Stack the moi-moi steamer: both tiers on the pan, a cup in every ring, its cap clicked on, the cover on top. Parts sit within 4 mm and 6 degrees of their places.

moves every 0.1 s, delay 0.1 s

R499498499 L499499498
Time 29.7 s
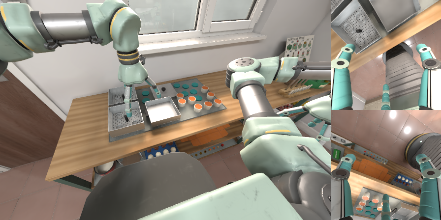C546 R627589310500600500404500473142t500418647i571541647m429541647e567548340 L473571335500600500596500528142t500582647i571459647m429459647e414514297

B503497496
B510488487
R501500500 B519476475
B527465465
B533458457
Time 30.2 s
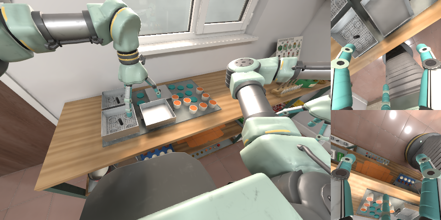C546 R628589311500600500404500473142t500418647i571541647m429541647e569549342 L474571336501600500596499527142t500582647i571459647m429459647e416514299

B536454453
L501498498 B535455454
B531459459
B525467466
B517478477
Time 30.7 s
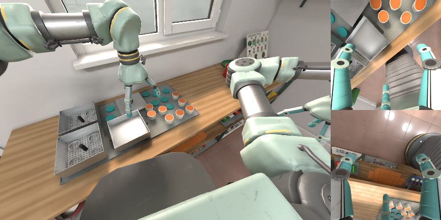C546 R627590309499600499404499473142t500418647i571541647m429541647e566547338 L473572334500600499596501528142t500582647i571459647m429459647e413513295

B508491489
hold
hold
hold
hold
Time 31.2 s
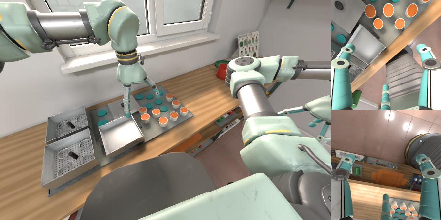C546 R627589310500600500404500473142t500418647i571541647m429541647e568548341 L473571335500600500596500528142t500582647i571459647m429459647e414514298

hold
hold
hold
hold
R499498498 L483504500t500492500i493504500m507504500
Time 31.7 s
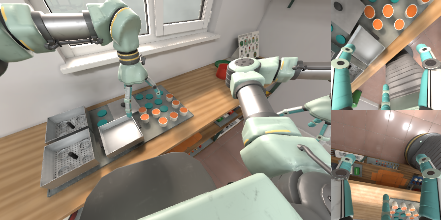C546 R627589310500600500404500473142t500418647i571541647m429541647e567548340 L473571335500600500596500528142t500582647i571459647m429459647e414514297

L468510502t500488500i489506500m511506500
L450517504t500489500i490506500m510506500
L441519505t500491500i491505500m509505500
L435520505t500494500i490506500m510506500
L434521505t500495500i490506500m510506500
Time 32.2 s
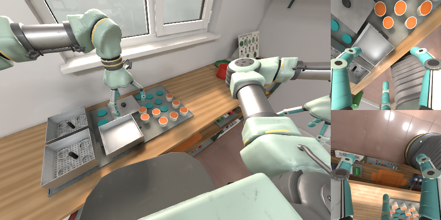C546 R627589310500600500404500473142t500418647i571541647m429541647e567548340 L454578337500600500596500528115t500566647i556467647m444467647e400518292

L434521505t500495500i491505500m509505500
L435521505t500493500i490506500m510506500
L435521505t500492500i490506500m510506500
L434521505t500492500i490506500m510506500
L434521505501499500500t500492500i490506500m510506500
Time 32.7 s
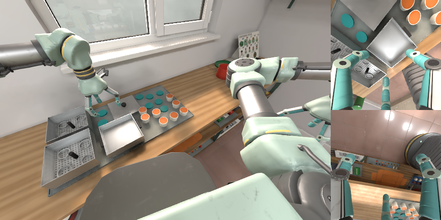C546 R627589310500600500404500473142t500418647i571541647m429541647e567548340 L426588341500600500596500528086t500556647i542476647m458476647e385525283

L434521505t500491500i490506500m511506500
L434521505t500491500i489506500m511506500
L435521506t500489500i489506500m511506500
L435521506t500488500i489506500m511506500
L435521505t500488500i494504500m505503500
